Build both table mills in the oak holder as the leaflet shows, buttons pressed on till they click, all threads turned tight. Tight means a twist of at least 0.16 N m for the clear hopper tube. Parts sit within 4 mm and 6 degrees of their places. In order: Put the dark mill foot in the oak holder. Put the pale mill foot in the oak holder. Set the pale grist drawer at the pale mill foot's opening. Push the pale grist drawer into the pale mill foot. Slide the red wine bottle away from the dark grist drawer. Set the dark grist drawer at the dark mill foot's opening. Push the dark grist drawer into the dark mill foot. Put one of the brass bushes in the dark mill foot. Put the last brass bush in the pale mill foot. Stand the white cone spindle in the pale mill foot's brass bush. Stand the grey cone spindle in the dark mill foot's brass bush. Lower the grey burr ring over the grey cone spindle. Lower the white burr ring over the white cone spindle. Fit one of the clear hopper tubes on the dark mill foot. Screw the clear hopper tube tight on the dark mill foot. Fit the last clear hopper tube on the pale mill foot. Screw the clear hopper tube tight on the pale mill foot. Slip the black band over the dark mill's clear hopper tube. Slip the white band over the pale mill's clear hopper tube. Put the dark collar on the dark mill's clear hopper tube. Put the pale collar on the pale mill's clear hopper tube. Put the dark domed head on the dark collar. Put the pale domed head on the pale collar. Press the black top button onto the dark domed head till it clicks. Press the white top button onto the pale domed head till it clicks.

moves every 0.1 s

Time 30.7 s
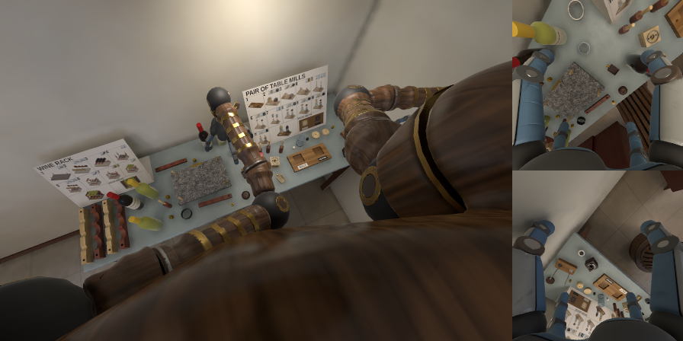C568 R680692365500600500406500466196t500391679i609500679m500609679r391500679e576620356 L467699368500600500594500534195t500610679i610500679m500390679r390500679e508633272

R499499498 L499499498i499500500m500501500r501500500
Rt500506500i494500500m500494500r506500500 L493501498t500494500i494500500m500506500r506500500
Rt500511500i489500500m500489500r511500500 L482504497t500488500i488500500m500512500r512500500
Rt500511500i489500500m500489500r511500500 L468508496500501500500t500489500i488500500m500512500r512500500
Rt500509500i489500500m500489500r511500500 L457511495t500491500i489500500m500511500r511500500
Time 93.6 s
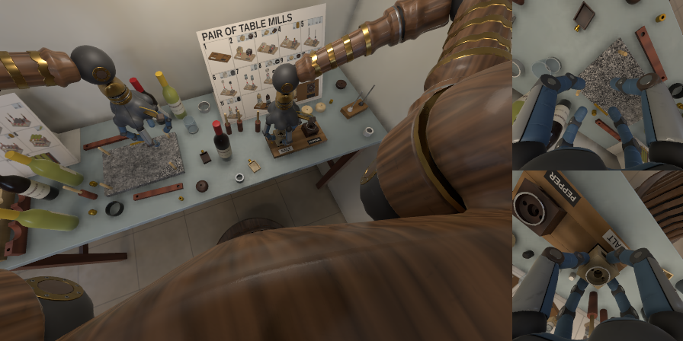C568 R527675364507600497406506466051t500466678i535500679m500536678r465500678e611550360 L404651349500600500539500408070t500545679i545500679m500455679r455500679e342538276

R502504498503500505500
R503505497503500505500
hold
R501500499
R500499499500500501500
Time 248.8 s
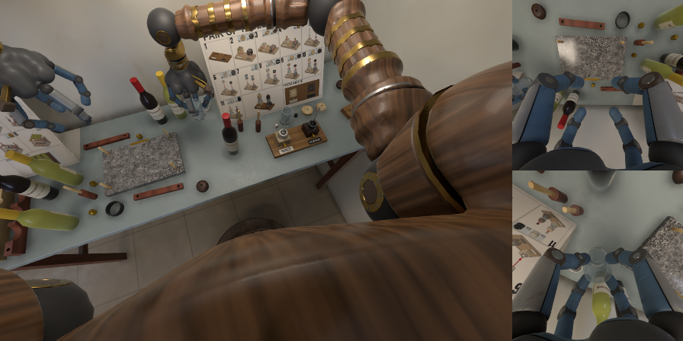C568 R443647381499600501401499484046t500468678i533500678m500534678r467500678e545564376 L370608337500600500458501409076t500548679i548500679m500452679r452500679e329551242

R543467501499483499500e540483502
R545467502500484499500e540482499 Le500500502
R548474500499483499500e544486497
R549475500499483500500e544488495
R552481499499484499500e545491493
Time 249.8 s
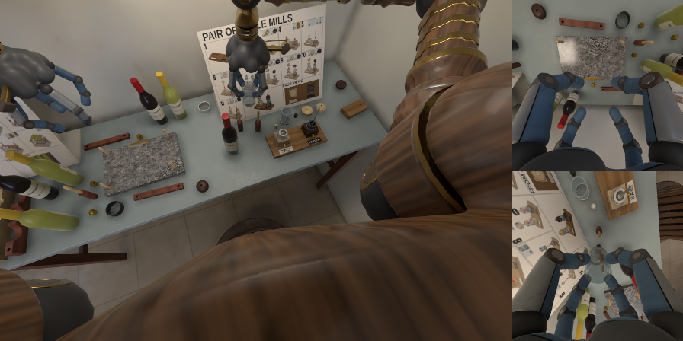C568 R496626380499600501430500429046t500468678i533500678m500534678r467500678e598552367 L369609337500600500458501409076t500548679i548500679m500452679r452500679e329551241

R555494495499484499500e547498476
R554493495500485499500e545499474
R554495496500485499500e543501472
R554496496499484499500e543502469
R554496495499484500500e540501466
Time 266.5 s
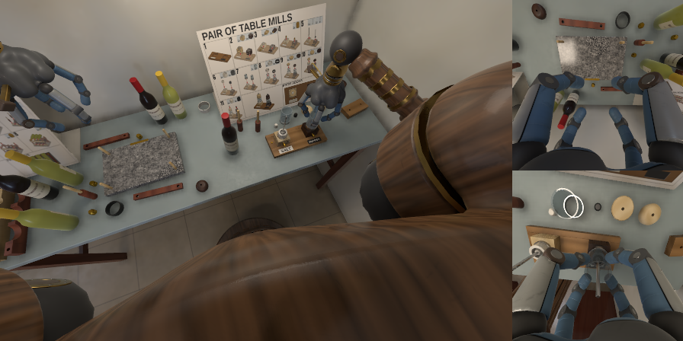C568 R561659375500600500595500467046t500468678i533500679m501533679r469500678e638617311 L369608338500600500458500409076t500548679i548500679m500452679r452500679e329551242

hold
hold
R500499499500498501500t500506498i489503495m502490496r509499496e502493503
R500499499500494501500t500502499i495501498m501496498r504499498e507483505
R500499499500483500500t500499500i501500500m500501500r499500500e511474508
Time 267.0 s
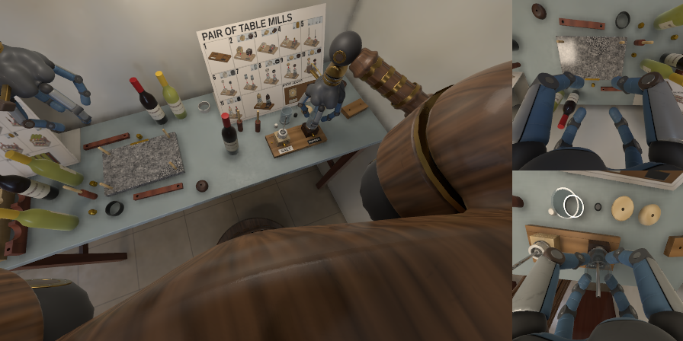C568 R561659375500600500596500473047t500467678i534500679m500533679r468500678e641612312 L369608338500600500458500409076t500548679i548500679m500452679r452500679e329551242

R500498499500472500500r499500500
R500498499500466500500t500498500i502500500m501501500r499500500e508480505
R500499499500461501500t500498500i502500500m501502500r498500500
R500499499500455501500t500497500i503499500m501503500r497500500e506479505
R500499499500451500500
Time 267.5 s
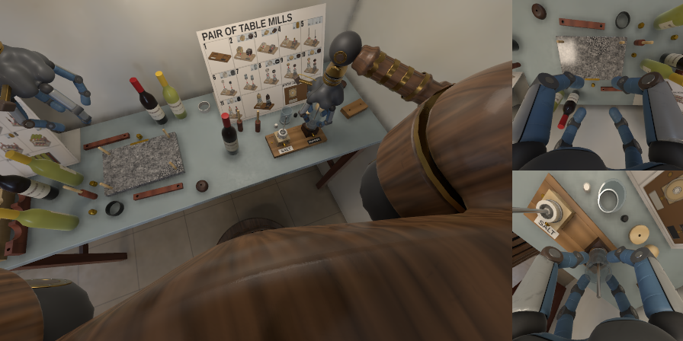C567 R561659375500600500589500546054t500464678i537500679m501537679r465499679e645600315 L369608338500600500458500409076t500548679i548500679m500452679r452500679e329552242

R501499499500451500500t500499500
R500500499500451500500t500499500i501500500m500502500r497500500e504480506
R500499499500451501500m499501500
R500498499500451501500t500498501e503480506
R501499499500452500500i500501500
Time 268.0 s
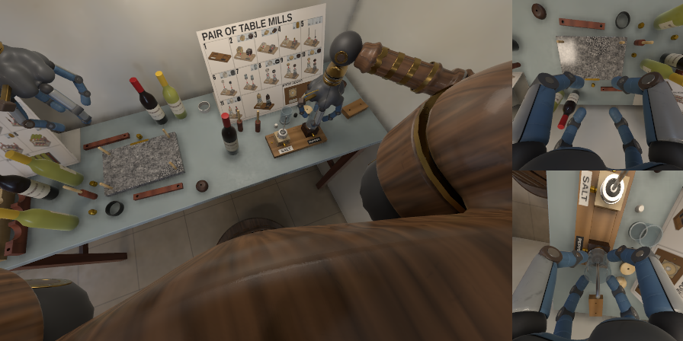C568 R561659375500600500515500599057t500462679i539499679m500538679r462499679e648588317 L369608338500600500458500409076t500548679i548500679m500452679r452500679e329551242

R500499499500453500500
R500499499500453500500e501482506
R501499499500453500500
R500499499500454500500
R500499499500454500500e499486506
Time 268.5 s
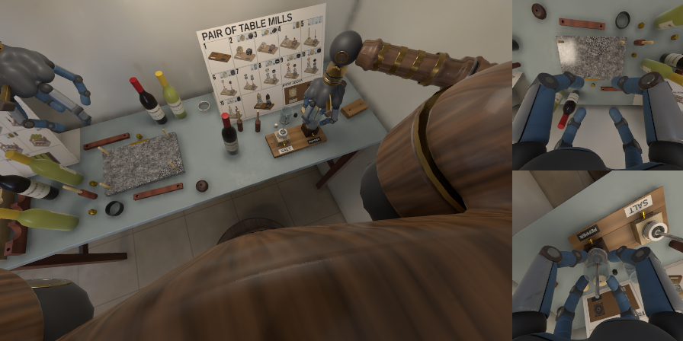C568 R561659375500600500432500573058t500461679i539500679m500538679r462499679e649579319 L369608338500600500458500409076t500548679i548500679m500452679r452500679e329551242

R500499499500453500500
R501499499500453500500e499483506
R500499499500453500500
R500499499500453500500
R500499499500453500500
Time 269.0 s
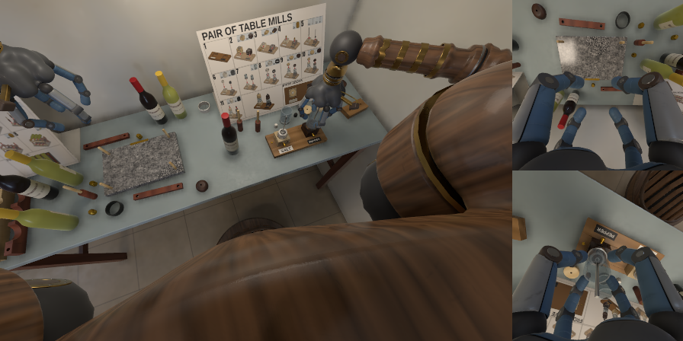C568 R561659375500600500400500492058t500461679i539500679m500538679r462499679e649571321 L369608338500600500458500409076t500548679i548500679m500452679r452500679e329551242

R500499499500453500500e498485506
R500499499500453500500
R500499498500454500500
R500499498500454500500
R501499499500453500500e498486505
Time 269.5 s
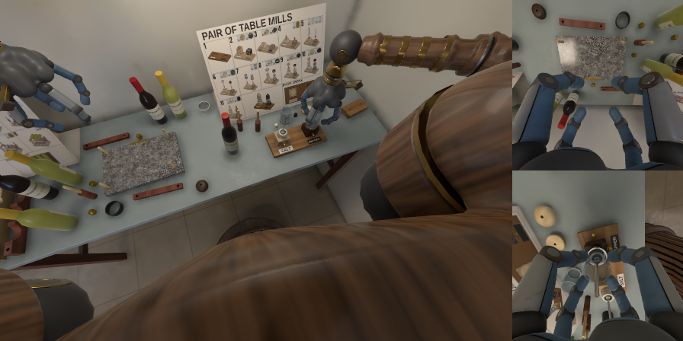C568 R561658375500600500437500422058t500461679i539500679m500538679r462499679e648564323 L369608338500600500458500409076t500548679i548500679m500452679r452500679e329551242

R500499499500453500500
R500499499500453500500
R500500499500453501500e497491504
R501500499500453500500
R501499499500453500500
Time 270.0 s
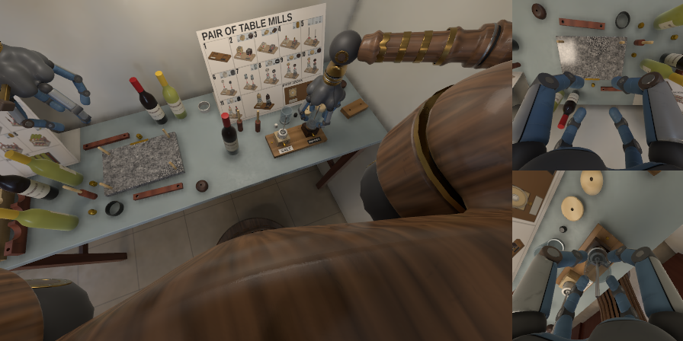C568 R561659375501600500532499405058t500461679i539500679m500538679r462499679e647557325 L369608338500600500458500409076t500548679i548500679m500452679r452500679e329551242

R500499499500454500500e498490504
R500499499500458500500
R500499499500469500500
R500499499500482501500
R500499499500492501500
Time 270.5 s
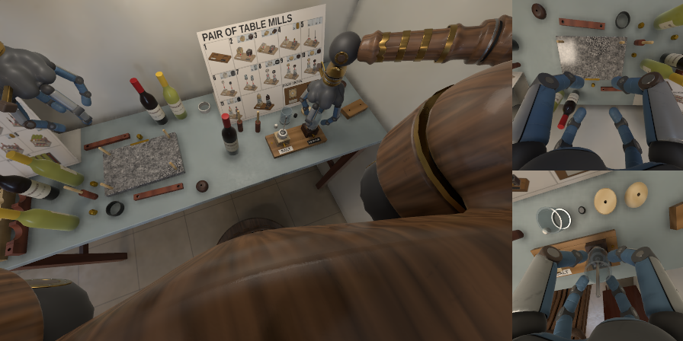C568 R561659375500600499579500439058t500461679i539500679m500538679r462499679e646554326 L369609338500600500458500409076t500548679i548500679m500452679r452500679e329552242

hold
hold
R500499499501503500500t500502500i499500500m500498500r501501500
R500499499501504500500t500506500i495500500m500494500r505501500
R500499499500505500500
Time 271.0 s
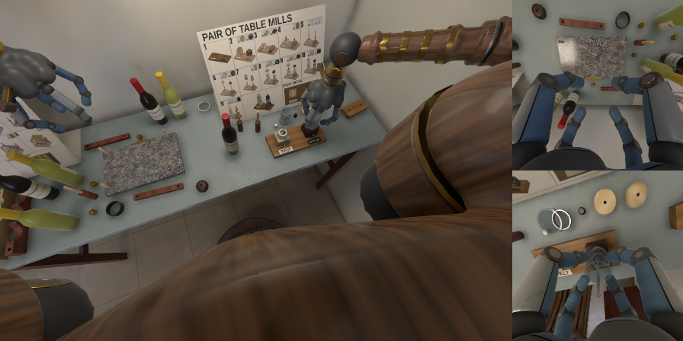C568 R561659375500600500577500436051t500465679i536500679m500535679r464500679e647555326 L369609338500600500458500409076t500548679i548500679m500452679r452500679e329552242

R500499499500505500500t500506500i495500500m500494500r505500500
R500499499500504500500t500501500i499500500m500499500r505500500
R500499498500507500500m500499499r505500500
R500500499500523500500t500503499i497500499m500497499r501500500e499502502
R500500499500539500500t500507498i492500497m500492497r504500498
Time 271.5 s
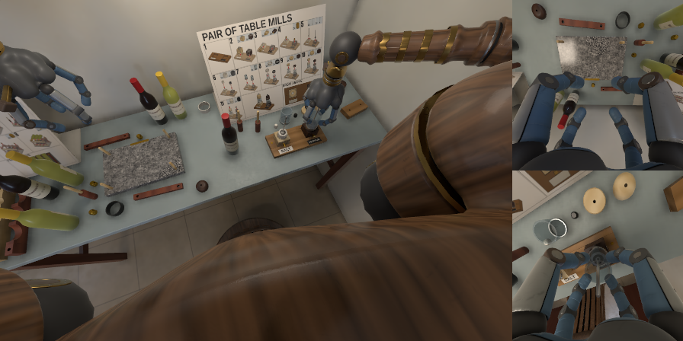C568 R561659375500600500556500417048t500467680i535500679m500534679r468501679e647555326 L369609338500600500458500409076t500548679i548500679m500452679r452500679e329552242

R501499499500546500500t500509496i487501495m500488495r508499495
R501500499500547500500t500510495i485501494m500485494r512499494
R500500499500547500500e499511501
R500499499500547500500i487500495r511499496
R500499499500547500500t500509497m500487495
